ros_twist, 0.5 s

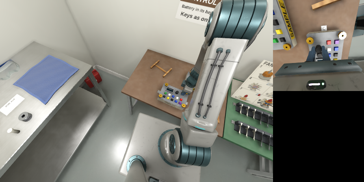R 443 -24 82, 0 0 -100, -99 12 0, 21. Base. Camera -16 172 785, 45 16 -88, 33 -94 0

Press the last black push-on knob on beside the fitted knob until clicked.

twist: {linear: {x: -0.002, y: 0.000, z: -0.008}, angular: {x: 0.00, y: 0.01, z: 0.00}}
gripper: {position: 0.000}
cmd_vel: {linear: {x: 0.000, y: 0.000}, angular: {z: 0.000}}
